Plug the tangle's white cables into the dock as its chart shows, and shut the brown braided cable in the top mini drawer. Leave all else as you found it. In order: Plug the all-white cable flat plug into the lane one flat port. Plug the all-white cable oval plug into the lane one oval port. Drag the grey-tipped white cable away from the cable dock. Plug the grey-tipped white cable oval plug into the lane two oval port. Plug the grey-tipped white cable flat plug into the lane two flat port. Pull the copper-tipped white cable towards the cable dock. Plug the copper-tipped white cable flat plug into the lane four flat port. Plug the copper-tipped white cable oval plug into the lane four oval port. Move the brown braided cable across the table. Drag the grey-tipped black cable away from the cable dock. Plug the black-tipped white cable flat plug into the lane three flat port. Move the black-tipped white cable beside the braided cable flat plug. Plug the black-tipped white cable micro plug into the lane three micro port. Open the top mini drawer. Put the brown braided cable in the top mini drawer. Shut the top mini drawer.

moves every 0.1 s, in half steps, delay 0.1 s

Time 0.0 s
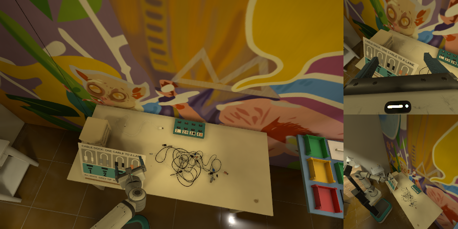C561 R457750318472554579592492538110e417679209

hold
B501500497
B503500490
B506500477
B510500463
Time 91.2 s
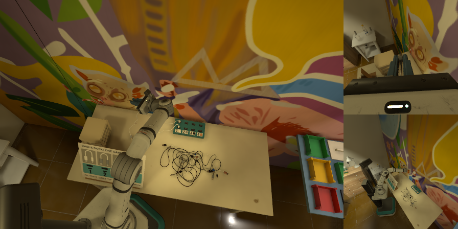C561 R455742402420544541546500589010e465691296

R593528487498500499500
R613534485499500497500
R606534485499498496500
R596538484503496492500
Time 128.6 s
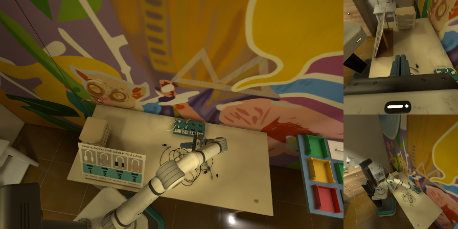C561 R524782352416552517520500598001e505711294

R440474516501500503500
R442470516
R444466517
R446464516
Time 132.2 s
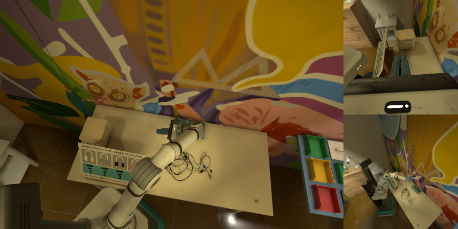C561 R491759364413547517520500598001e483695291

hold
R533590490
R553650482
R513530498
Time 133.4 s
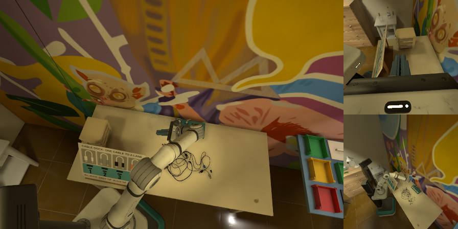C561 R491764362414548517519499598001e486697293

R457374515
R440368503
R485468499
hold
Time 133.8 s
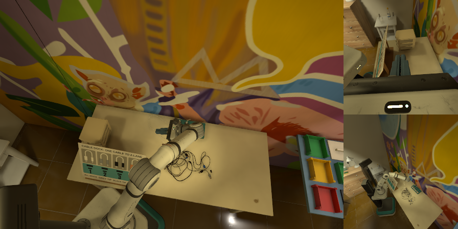C561 R489757363414548518519499598001e482694291

R502506501
hold
hold
hold
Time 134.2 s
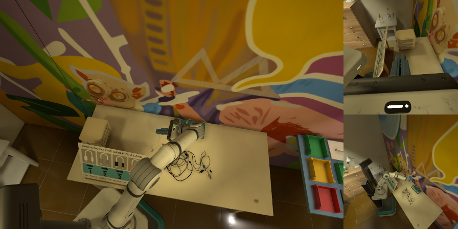C561 R491758363413547517520500598001e483695291

hold
hold
hold
hold
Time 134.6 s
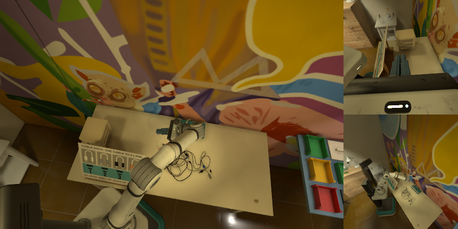C561 R491759364413547517520500598001e483695291

hold
hold
hold
hold
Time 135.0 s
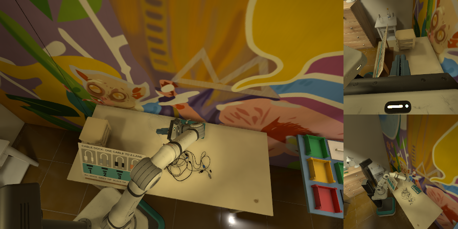C561 R491759364413547517520500598001e483695291

hold
hold
hold
hold
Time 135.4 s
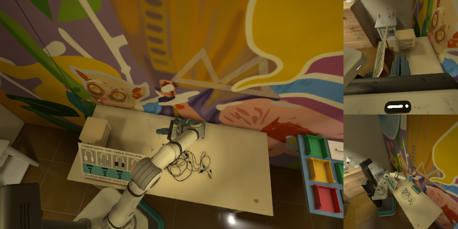C561 R491759364413547517520500598001e483695291

hold
hold
hold
hold
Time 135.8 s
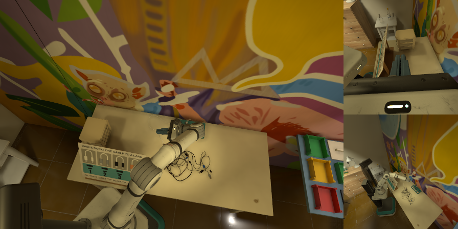C561 R491759364413547517520500598001e483695291

hold
hold
hold
hold
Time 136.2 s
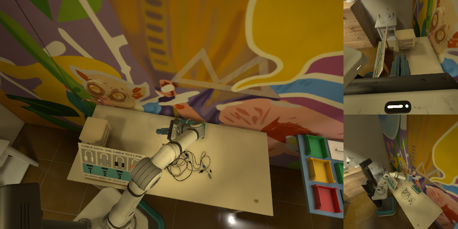C561 R491759364413547517520500598001e483695291

hold
hold
hold
hold
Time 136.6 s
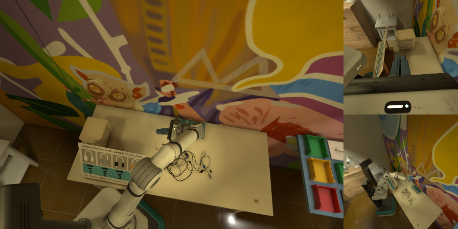C561 R491759364413547517520500598001e483695291

hold
hold
hold
hold
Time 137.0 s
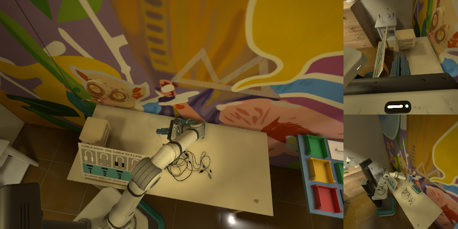C561 R491759364413547517520500598001e483695291

hold
hold
hold
hold
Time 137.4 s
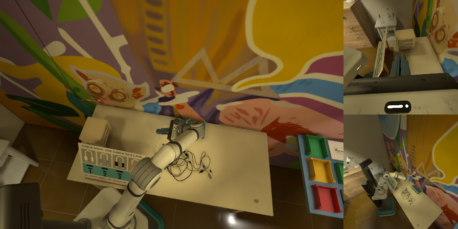C561 R491759364413547517520500598001e483695291

hold
hold
hold
hold
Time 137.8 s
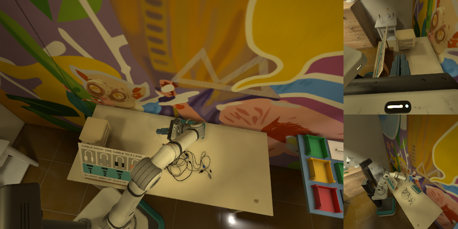C561 R491759364413547517520500598001e483695291

hold
hold
hold
hold
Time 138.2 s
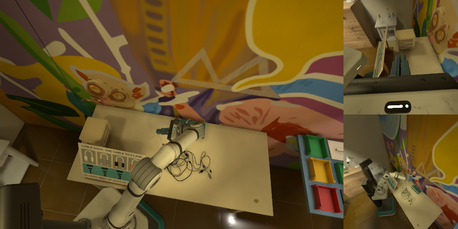C561 R491759364413547517520500598001e483695291

hold
hold
hold
hold
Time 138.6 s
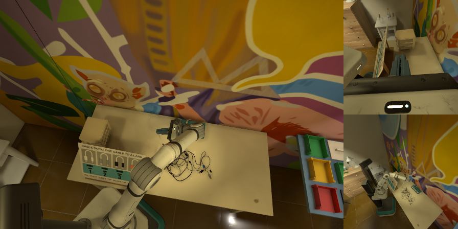C561 R491759364413547517520500598001e483695291

hold
hold
hold
hold
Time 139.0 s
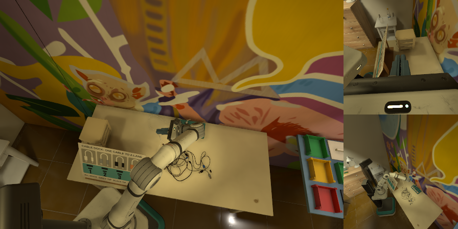C561 R491759364413547517520500598001e483695291

hold
hold
hold
hold
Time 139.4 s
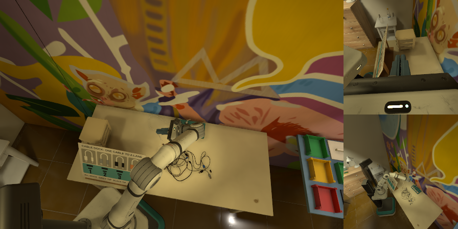C561 R491759364413547517520500598001e483695291

hold
hold
hold
hold
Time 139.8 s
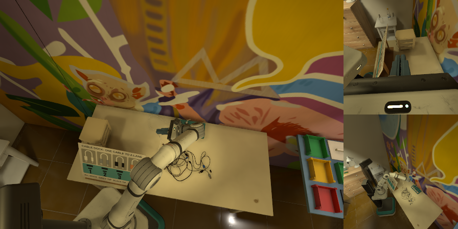C561 R491759364413547517520500598001e483695291

hold
R500502500
R502508501
R503520499
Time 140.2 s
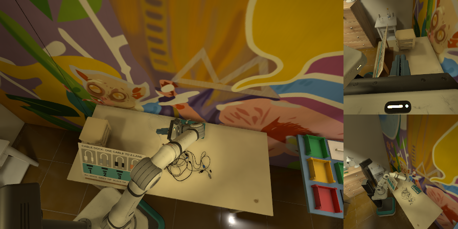C561 R491759364413547517520500598001e483695291

R505536497499500497500
R507552498
R509562499501500498500
R511566499499500497500
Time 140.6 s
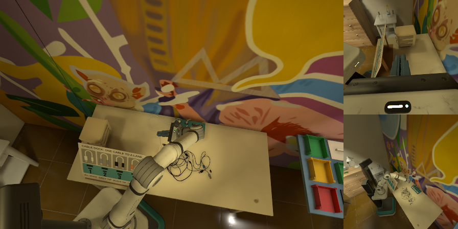C561 R492768363414548517519500598001e485697293

R511562497499500496500
R508558496
R505542497
R504526499
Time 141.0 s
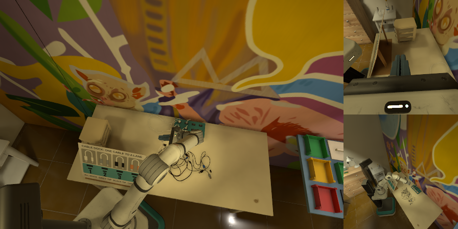C561 R494782363415549517519500598001e489701297

R502512501
R500504500499500497500
hold
hold
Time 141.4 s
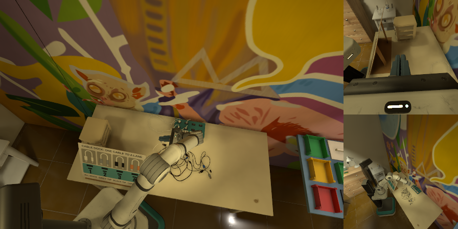C561 R495784363415550517519500598001e491702298

hold
hold
hold
hold
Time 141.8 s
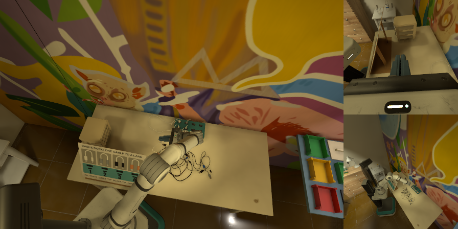C561 R495784363415550517519500598001e490702298

hold
hold
hold
hold
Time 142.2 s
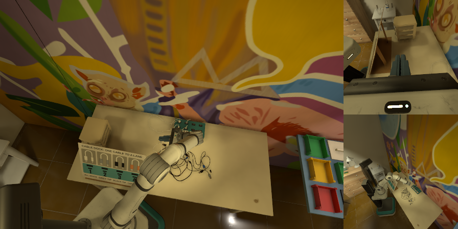C561 R495784363415550517519500598001e490702298

hold
R508500501500502500500
R518500502500504500500
R534500505500506500500
R548502508500508500500
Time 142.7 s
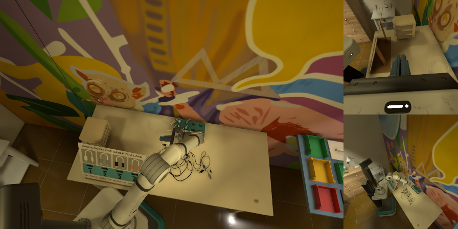C561 R497784363415550518521500598001e491703298

R556502508500510500500
R559502507500510500500
R558500509501510498500
R558502509501510498500
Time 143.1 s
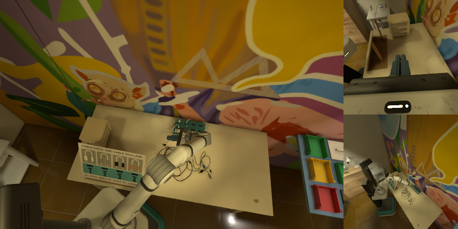C561 R508784365417550523527500596001e497707298

R558498511501510498500
R556496515498510499500
R555490518498510499500
R554486520501510498500
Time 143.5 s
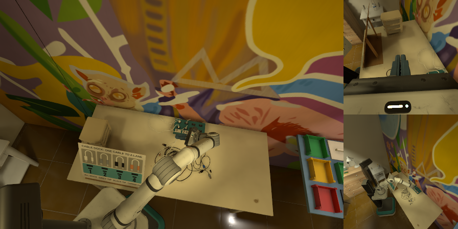C561 R521784368419551529534500594001e503712298

R546476520501510498500
R539468517500510500500
R527458513500510500500
R520450511501510498500
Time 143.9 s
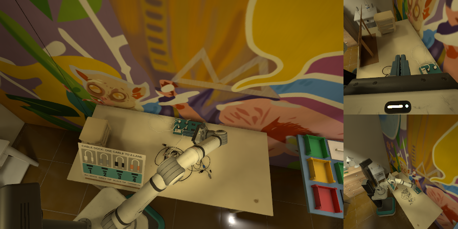C561 R531779372422552535541500591001e507716299

R512446508501510498500
R508448507500510500500
R507460504500506500500
R504474501500504500500
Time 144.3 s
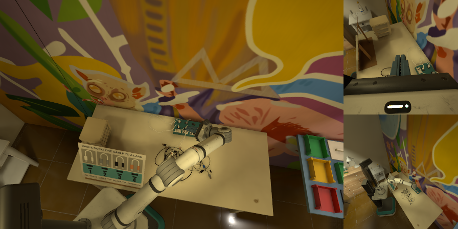C561 R535768374425553540548500588001e506713297

R501488503
hold
hold
hold
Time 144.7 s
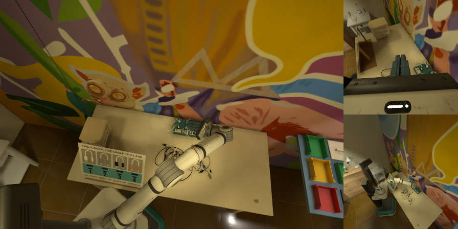C561 R535765374426553542549500587001e505712296

hold
hold
hold
hold
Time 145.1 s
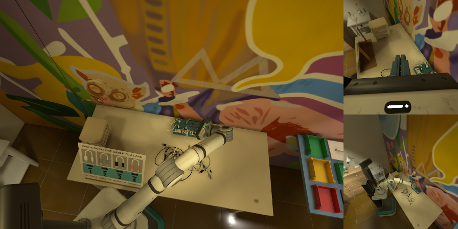C561 R535765375426553542549500587001e505712296

hold
hold
hold
hold
